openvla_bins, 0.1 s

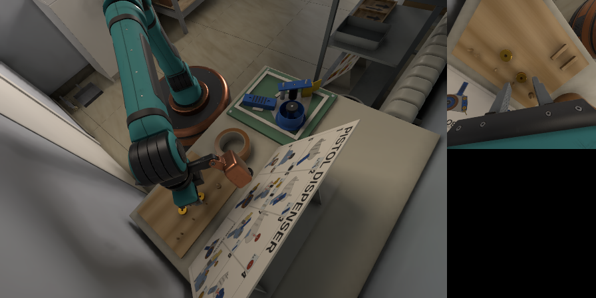R -76 119 583, 19 45 87, -28 -83 49, 44. Camera 605, -19 -46 -87

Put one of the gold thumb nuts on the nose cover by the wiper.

128 128 128 128 128 128 103
